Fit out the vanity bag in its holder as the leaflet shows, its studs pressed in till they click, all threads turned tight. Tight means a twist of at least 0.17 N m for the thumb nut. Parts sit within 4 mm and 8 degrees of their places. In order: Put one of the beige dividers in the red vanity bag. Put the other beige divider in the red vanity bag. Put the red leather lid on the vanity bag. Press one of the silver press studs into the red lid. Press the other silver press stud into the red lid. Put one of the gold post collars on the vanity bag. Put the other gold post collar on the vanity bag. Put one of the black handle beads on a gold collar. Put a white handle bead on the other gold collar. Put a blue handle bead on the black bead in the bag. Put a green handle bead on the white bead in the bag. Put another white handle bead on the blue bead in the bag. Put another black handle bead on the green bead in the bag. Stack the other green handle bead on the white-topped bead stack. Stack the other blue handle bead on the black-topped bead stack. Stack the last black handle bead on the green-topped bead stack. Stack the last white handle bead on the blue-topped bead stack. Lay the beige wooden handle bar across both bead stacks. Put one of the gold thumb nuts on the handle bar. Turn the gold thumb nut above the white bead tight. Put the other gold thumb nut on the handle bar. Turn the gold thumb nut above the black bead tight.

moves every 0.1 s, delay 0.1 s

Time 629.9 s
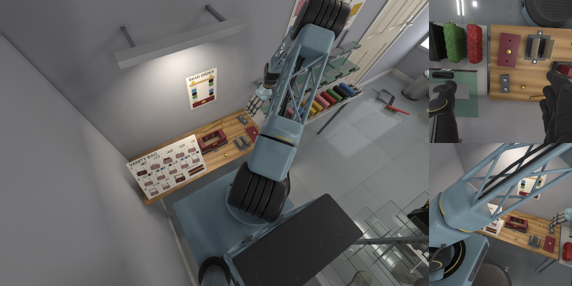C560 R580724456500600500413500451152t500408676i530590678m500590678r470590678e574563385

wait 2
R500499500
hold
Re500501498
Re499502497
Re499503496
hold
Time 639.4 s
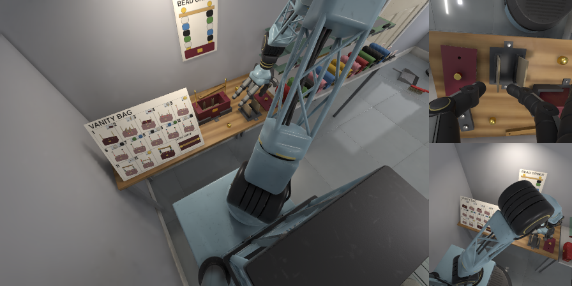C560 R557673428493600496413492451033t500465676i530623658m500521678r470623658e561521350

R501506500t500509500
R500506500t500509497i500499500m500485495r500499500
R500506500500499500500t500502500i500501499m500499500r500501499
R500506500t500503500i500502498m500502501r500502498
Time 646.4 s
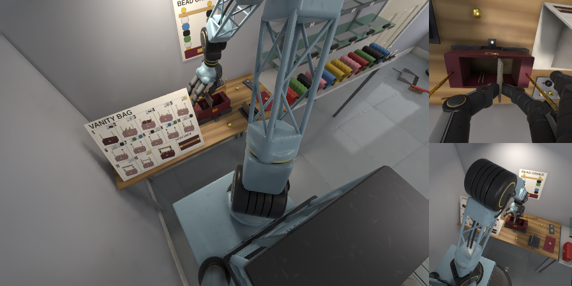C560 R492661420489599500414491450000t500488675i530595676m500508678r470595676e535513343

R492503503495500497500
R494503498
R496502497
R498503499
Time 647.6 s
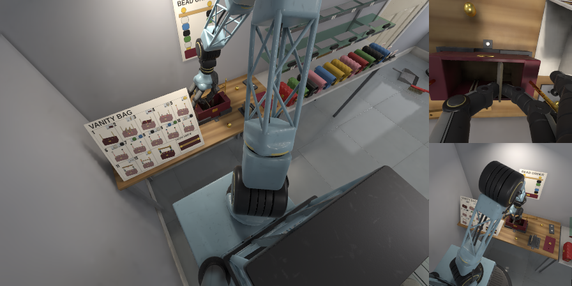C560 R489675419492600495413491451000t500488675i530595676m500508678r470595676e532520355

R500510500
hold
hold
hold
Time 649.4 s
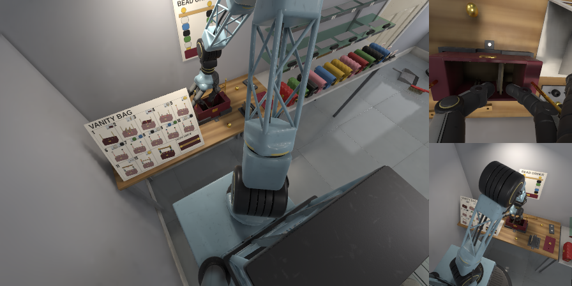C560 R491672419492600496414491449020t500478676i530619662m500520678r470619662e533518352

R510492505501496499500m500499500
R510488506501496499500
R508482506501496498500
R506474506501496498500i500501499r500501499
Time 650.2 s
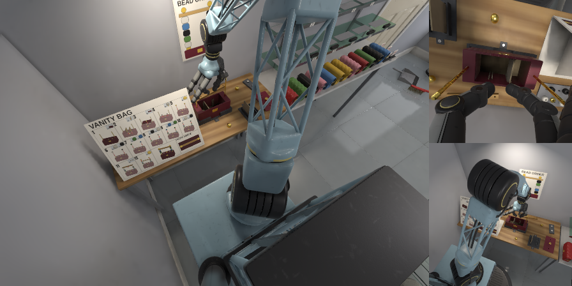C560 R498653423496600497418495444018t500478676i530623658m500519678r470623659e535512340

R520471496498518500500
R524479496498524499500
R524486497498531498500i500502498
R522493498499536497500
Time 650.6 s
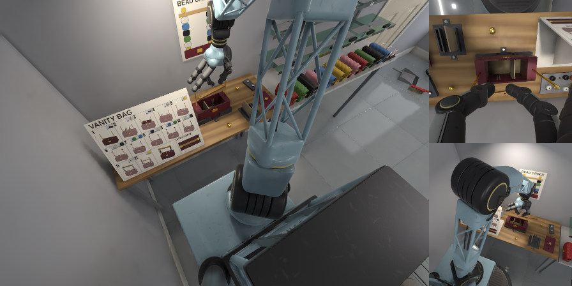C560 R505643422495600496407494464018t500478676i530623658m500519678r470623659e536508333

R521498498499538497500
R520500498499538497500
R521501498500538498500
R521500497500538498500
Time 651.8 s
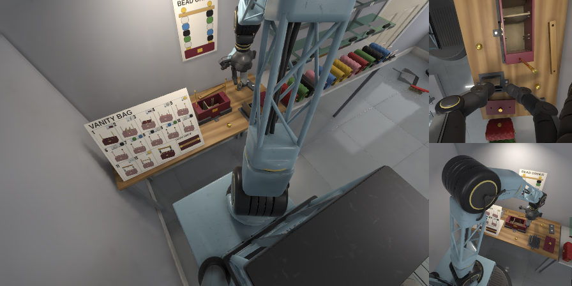C560 R531649421501600500480500598018t500478676i530623659m500519678r470623659e531508331

R515517501502537498500
R516517500503538498500
R516516499503538499500
R515517499503538499500
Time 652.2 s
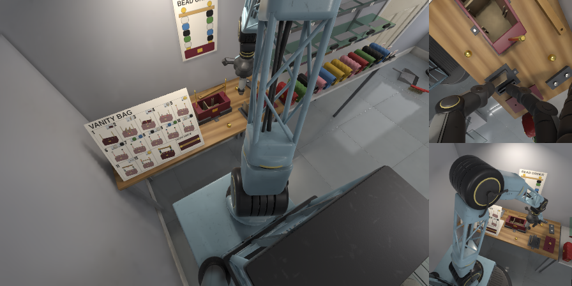C560 R538656421503600502535497594018t500478676i530623659m500519678r470623659e529509335

R515519499503538499500
R513521499503535499500
R512522499503530499500
R509524499502522499500e497509516
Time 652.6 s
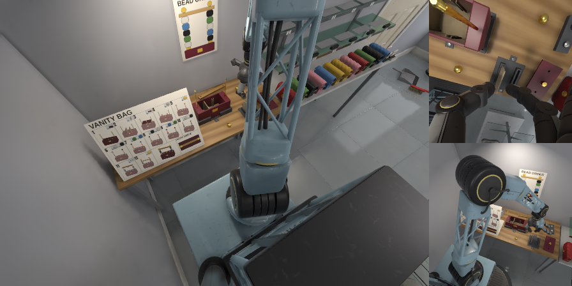C560 R544664421506600503578494563018t500478676i530623659m500519678r470623659e526512341

R504523500501512500500
R502517500501505500500
R500508500
hold
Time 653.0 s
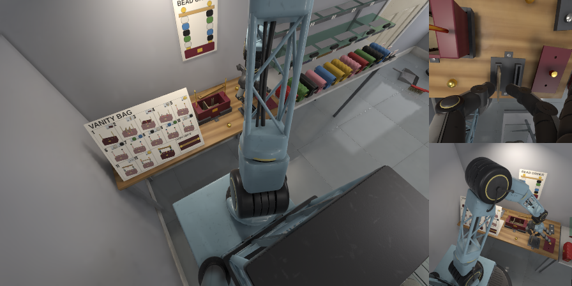C560 R545672421506600504587492549018t500478676i530623659m500519678r470623659e526515345

hold
hold
R500508500
R500516500
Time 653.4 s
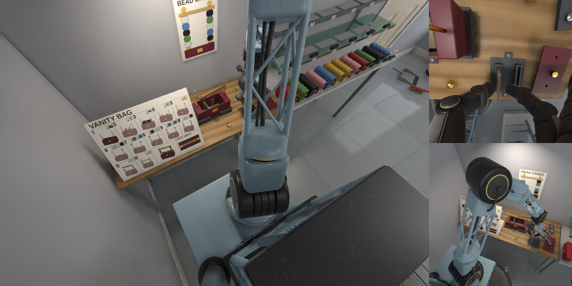C560 R545673421507600504587492549018t500478676i530623659m500519678r470623659e526515347

R500518501
R500514500
R500508499
hold
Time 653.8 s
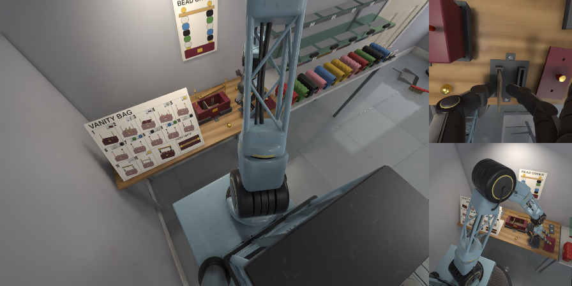C560 R545680421507600504587492549018t500478676i530623659m500519678r470623659e526518351

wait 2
Rt500502500i500502498m500498500r500502498
Rt500505500m500495500
Rm500495500
Rt500505500m500495500
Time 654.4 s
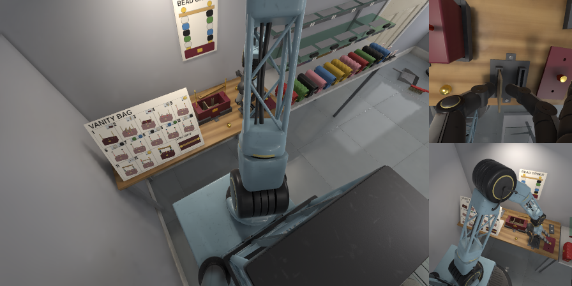C560 R545680421507600504587492549013t500480676i530622659m500517678r470622659e526518351

Rt500505500m500495500
Rt500505500m500495500
Rt500505500m500494500
Rt500505500m500495500
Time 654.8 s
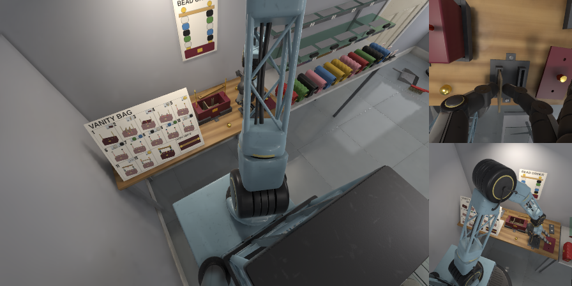C560 R545680421507600504587492549004t500485676i530622659m500512678r470622660e526518351

Rt500503498m500494497
Rt500509495i500499500m500484491r500499500
Rt500516491i500495504m500474485r500496504
Rt500518491i500493506m500473485r500493506
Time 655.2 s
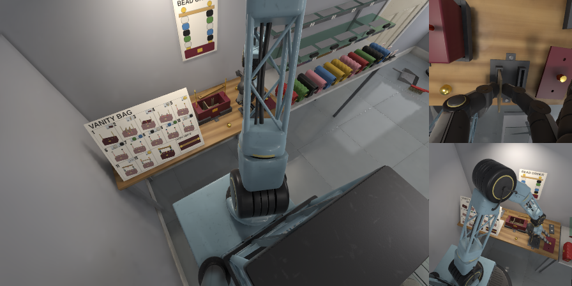C560 R545680421507600504587492549000t500487676i530621660m500509678r470621660e526518351

R500499500i500494505r500493505
R500493500i500495503r500493505
R500486500i500495503r500493505
R498483500i500497502r500493505
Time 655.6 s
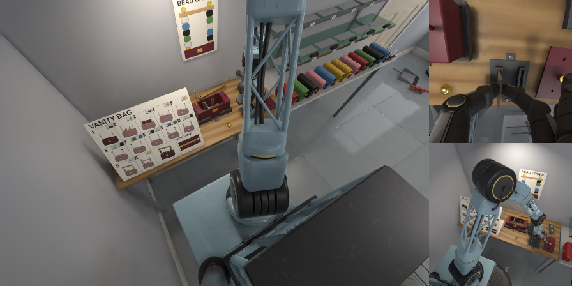C560 R545679421507600504587492549000t500488675i530611668m500509677r470612667e526517350

R496485500
R493485500r500498501
R489481499501500500500
R480474498
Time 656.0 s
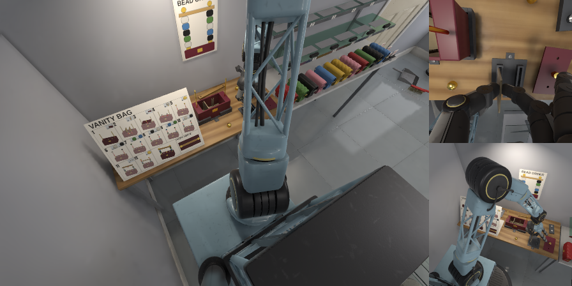C560 R543671421507600504587492549000t500488675i530605672m500509677r470606672e524513343

R469468496501501500500r500498501
R458465495502501501500r500496502
R450466495503501501500
R444471496503500502500r500496502
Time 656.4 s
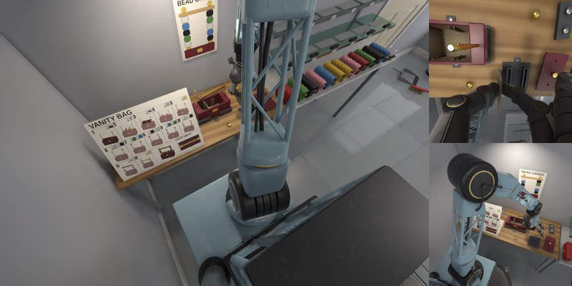C560 R529658419506600508587491548000t500488675i530605672m500509677r470604672e520507329

R441479499r500496502
R448488504501499502500
R457495510r500496502
R471503512501499502500
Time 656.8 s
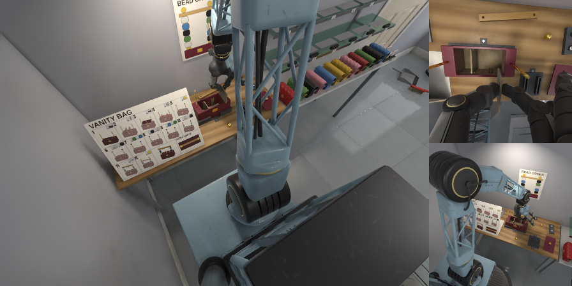C560 R507650420504599511587491548000t500488675i530605672m500509677r470600674e515507325

R482509511
R491513507
R496514504
R499509502
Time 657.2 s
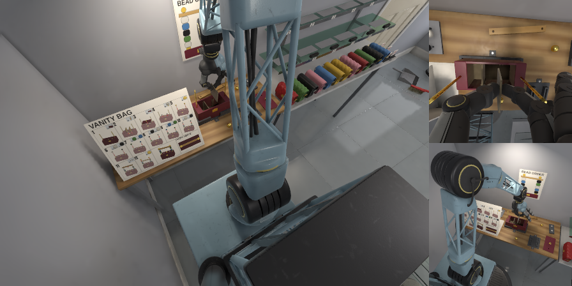C560 R499654423503599511587492549000t500488675i530605672m500509677r470598675e512509331

R501503500
hold
hold
R500504500501500499500
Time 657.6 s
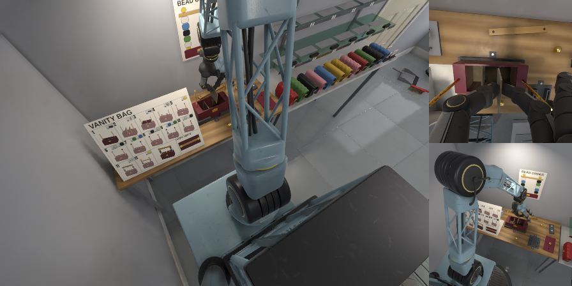C560 R499655424503599511587492549000t500488675i530605672m500509677r470598675e512509331

R500507500
R499509500500499499500
R500507500
R501505499
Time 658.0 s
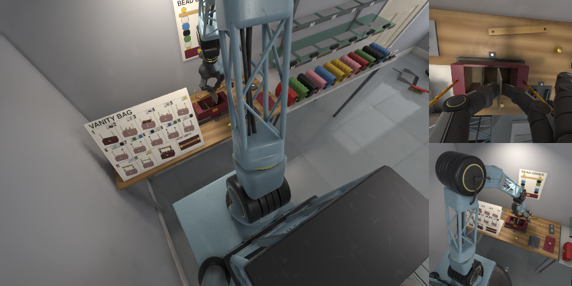C560 R499658424504599512587491549000t500488675i530606672m500509677r470598675e510510332

R502502497
R502502497
hold
R500503500
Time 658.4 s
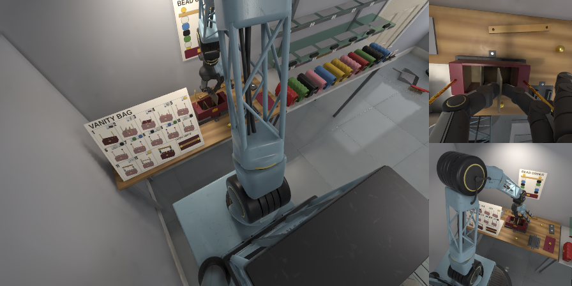C560 R500659423504599512587491549000t500488675i530606672m500509677r470598675e510510333

R500504501499500499500
hold
hold
R500500500
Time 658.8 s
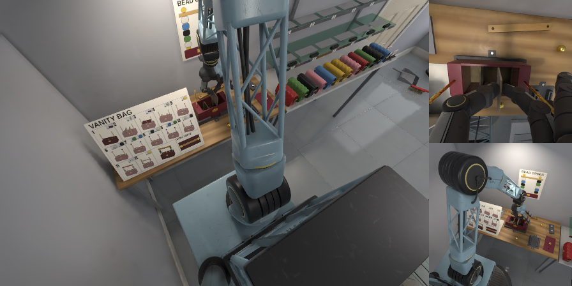C560 R500660423505599511586491549000t500488675i530606672m500509677r470598675e510511334

hold
hold
R499502504497500498500
R500503508494500496500
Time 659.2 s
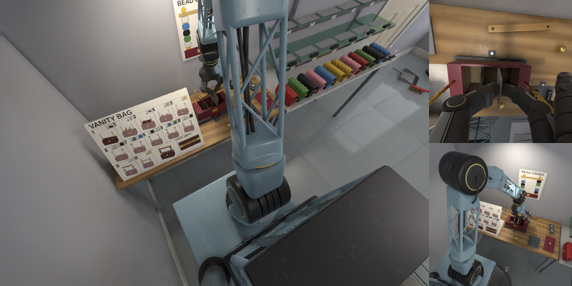C560 R500660423505599511586491549000t500488675i530606672m500509677r470598675e509511334

R502504508495500497500
R505503505
R505501502
R502503501
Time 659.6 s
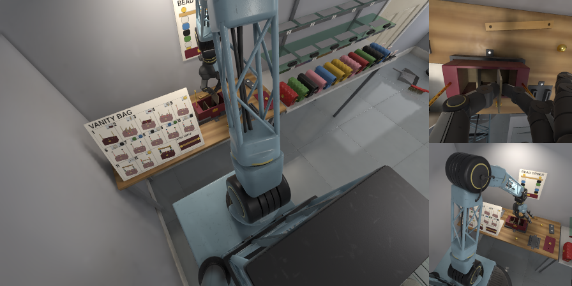C560 R501662426508600505586490550000t500488675i530606672m500509677r470598675e507514340

R500505500
R500508500
R500515500
R500521500
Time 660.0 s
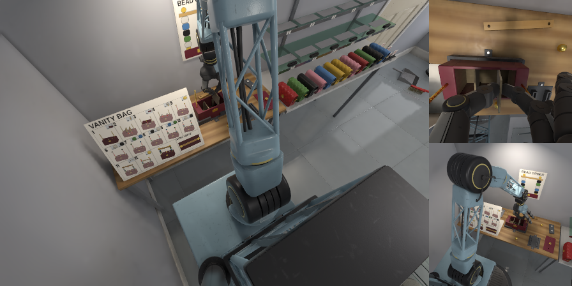C560 R501665426508600505586490550000t500488675i530606672m500509677r470598675e506515342

R500524500
R500524500e497509516
R500523500e498509515
R501519500
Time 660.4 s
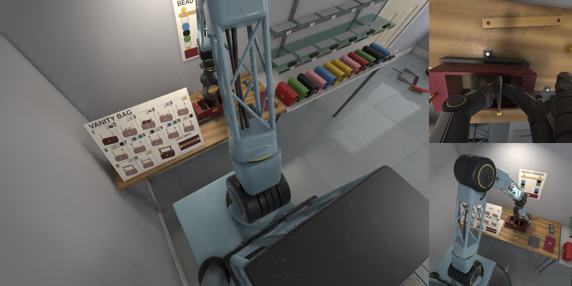C560 R501675426508600505586490550000t500488675i530606672m500509677r470598675e505519348

R500511499
R500503499500500500500
hold
hold
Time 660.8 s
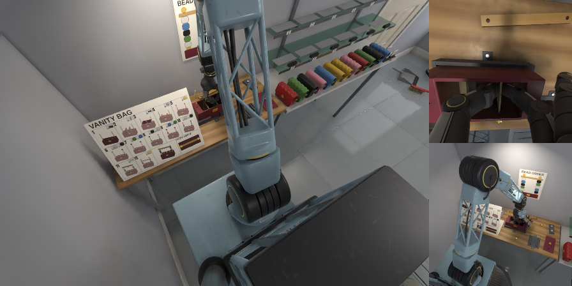C560 R501679426508600505586490550000t500488675i530606672m500509677r470598675e504520350

Rt500513494i500502499m500480490r500499500
R500499500t500504498i500501500m500493497
Rt500499500m500501500r500501500
R500498500r500501500
R500498500t500499500
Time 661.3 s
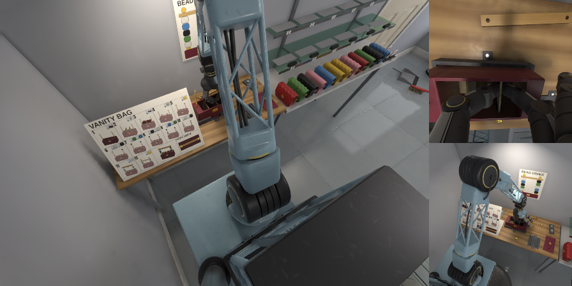C560 R501678426508600505586490550001t500486675i530606672m500510678r470598675e504520350

R500497500m500500499
R500492500t500497500m500502500
R500487499t500492500i500507496m500508500r500509495
R500484496t500488500i500508495m500513500r500515491
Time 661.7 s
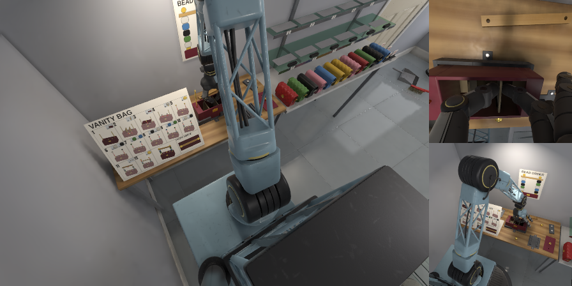C560 R501676426508600505586490550004t500485675i530605672m500512678r470598675e505519347

R499484493500499499500i500514490r500520487
R499482491501498499500i500514489m500507500r500517487
R498480491501497499500r500512491
R499478490501496498500t500499501i500506494r500507494
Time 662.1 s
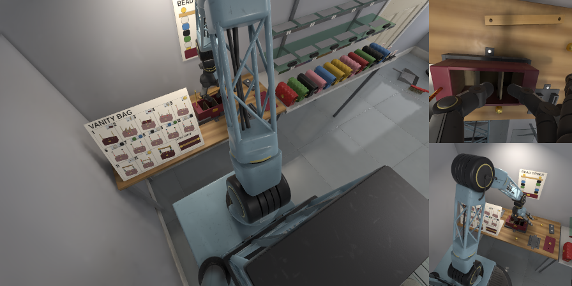C560 R501669423509599506585489551026t500474675i530620661m500524678r470618662e506514340

R500476491501494498500i500503497r500504496
R501471490500491498500i500502498r500502498
R504467490500488497500
R509467491500484497500
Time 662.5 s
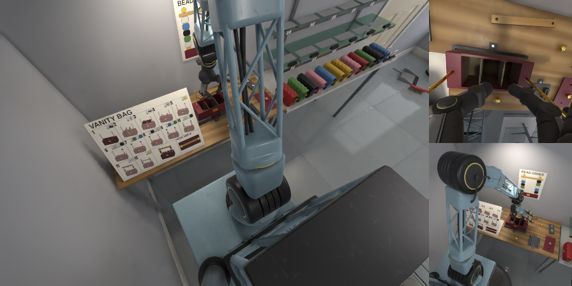C560 R501659420511599508580486558028t500473676i530624658m500524678r470623658e509510332

R516471491499480498500
R527480492497478498500
R535490495497476499500
R538500502496475499500
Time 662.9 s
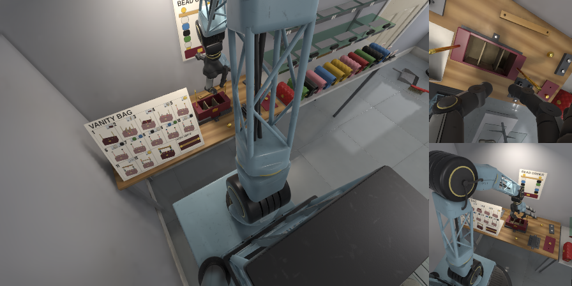C560 R507648416511599511561485578028t500473676i530624657m500524678r470625657e516505322

R538508508495474500500
R537514513495473500500
R537517515496471500500
R537517516496471500500
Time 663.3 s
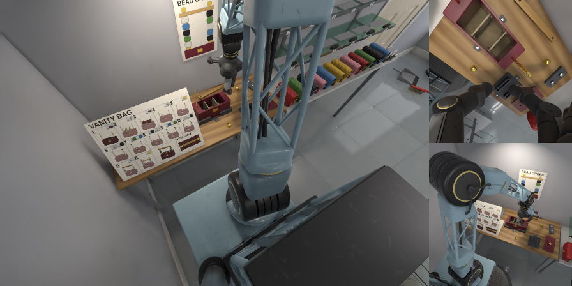C560 R525651419508599508522491597028t500473676i530624657m500524678r470625657e524507328

R537518517496471500500
R537518517497470501500
R538517517498469501500
R540518517498468501500
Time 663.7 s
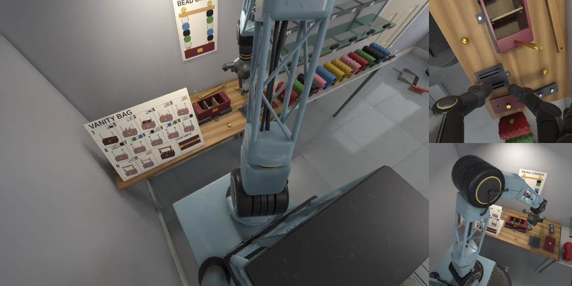C560 R541658426504600505478496598028t500473676i530624657m500524678r470625657e533511339

R541519518498467501500
R543519518498466501500
R544518517499465501500
R545519517500465502500
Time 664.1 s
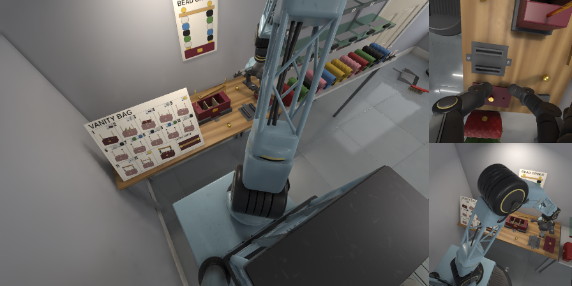C560 R556665433501600503440498580028t500473676i530624657m500524678r470625657e543516348

R545520517500465502500e548522517
R540522514500469502500e544522516
R531524511500475501500
R518524507501484501500
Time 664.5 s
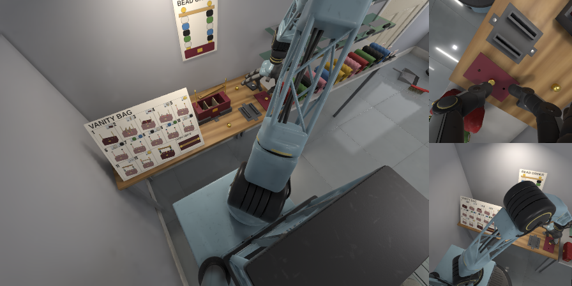C560 R574674439497600501409496542028t500473676i530624657m500524678r470625657e561525355

R508522504501492500500
R503513500
R500505500
hold
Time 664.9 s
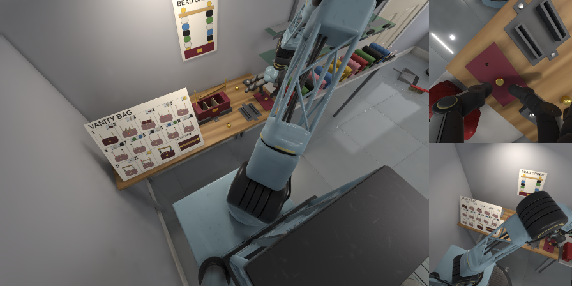C560 R579683441496600501404496527028t500473676i530624657m500524678r470625657e568532360

hold
R500508499
R500516499500501501500
R500518499
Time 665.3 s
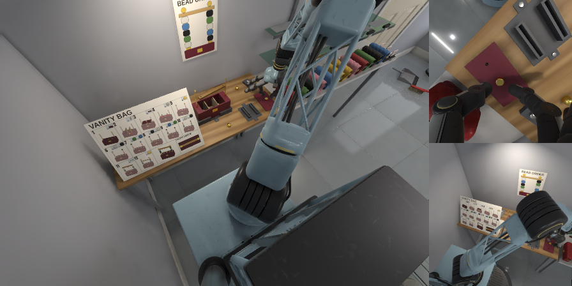C560 R579685441496600501404496527028t500473676i530624657m500524678r470625657e569533362

R500514500
R500508499
hold
hold
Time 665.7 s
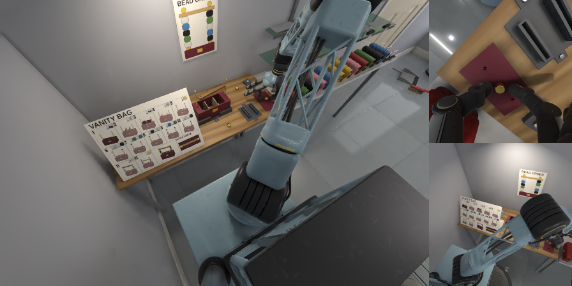C560 R579690441495600501404495528027t500474676i530624657m500524678r470625657e570535364

hold
Rt500503500m500499501
Rt500506500m500496501
hold
Rt500506500m500494500
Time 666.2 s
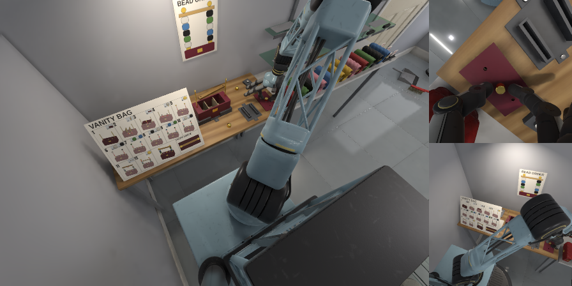C560 R579690441495600501404495528023t500477676i530624657m500522679r470625657e570535364

Rt500506500m500494500
Rt500506500m500494500
Rt500502499m500497499
Rt500508496i500497503m500486494r500497503
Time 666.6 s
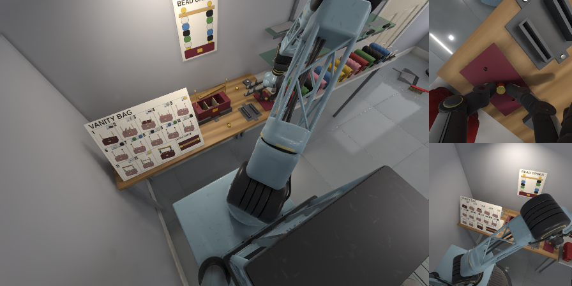C560 R579690441495600501404495528014t500481677i530624657m500519679r470625657e570535364

Rt500515493i500493506m500475488r500493506
Rt500521490i500493506m500468483r500493506
R500498500i500492506m500469484r500492506
R500492500i500492506m500469484r500492506
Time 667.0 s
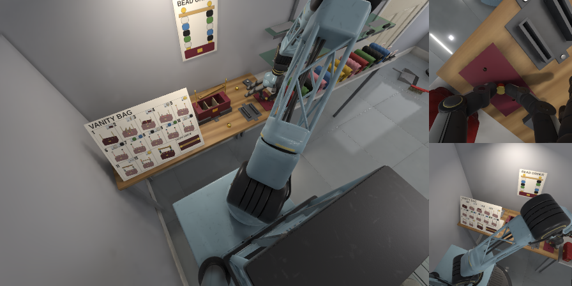C560 R579690441495600501404495528011t500483675i530618662m500517678r470618662e570535364

R499485500i500492506r500492506
R498482499500501500500i500492505r500492505
R495481497500502500500i500492505r500492505
R487476494500507500500i500492505r500492505
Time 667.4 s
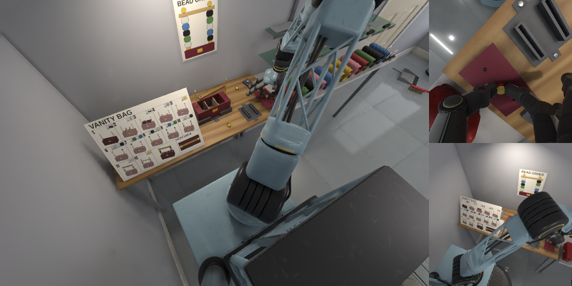C560 R579684441495600501404495529011t500483675i530609669m500517678r470609669e569532361

R477467490500512499500i500492505r500492505
R466461485500518499500i500493504r500492504
R458459481500521499500
R455459479500523500500
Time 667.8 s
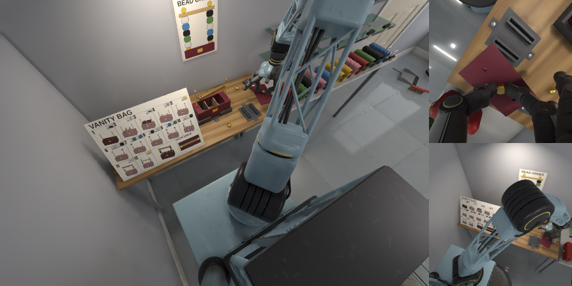C560 R565668435497600503414496551011t500483675i530599675m500517678r470598675e555520350

R454460478500524500500i500498501r500496501
R454460479500525500500
R453460480501525500500
R453460480501525501500
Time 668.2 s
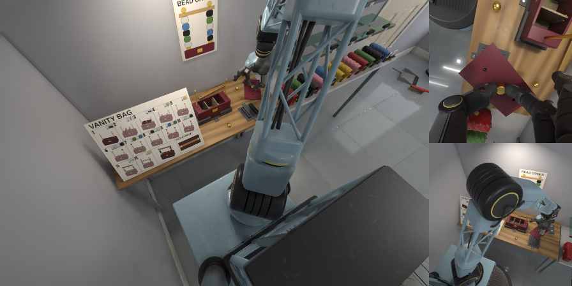C560 R546652426499600506438495578011t500483675i530598675m500517678r470594676e540509333

R453461480501524501500
R452464480500524501500
R450467483501524501500
R447476486501524501500
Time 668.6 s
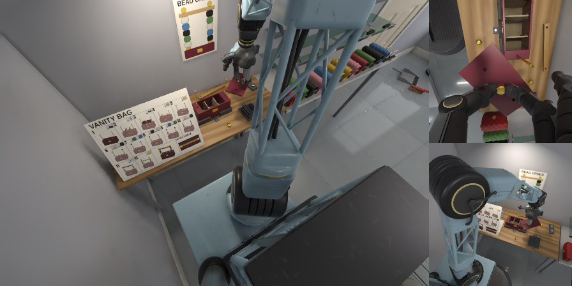C560 R526636418500600508469492595011t500483675i530598676m500517678r470594676e531503317

R446486490500522501500
R450498494499520501500
R459506497500517501500
R470514499500514501500
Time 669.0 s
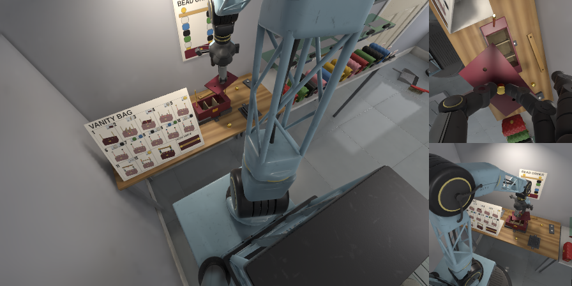C560 R507633415502600508495492600011t500483675i530598676m500517678r470594676e527502314

R480521502499511501500
R488532505498510502500
R492542507498510502500
R494548509499508501500
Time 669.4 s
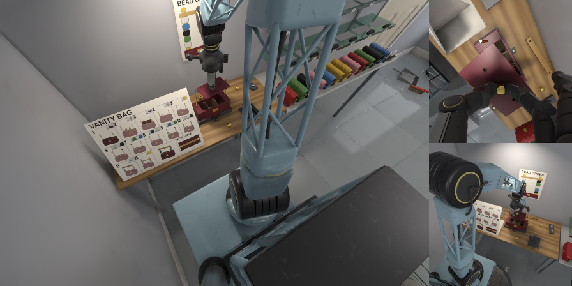C560 R499644416502600506512494599011t500483675i530598676m500517678r470594676e523504322

R494548509499506501500e494516539
R496538506
R499526503
R500512501
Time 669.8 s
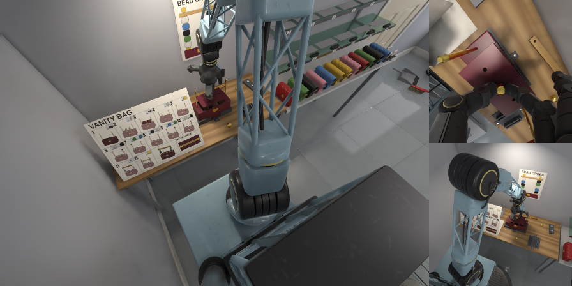C560 R497663419501600504520496598011t500483675i530598676m500517678r470594676e520512339

R500504500
hold
R500499500
hold
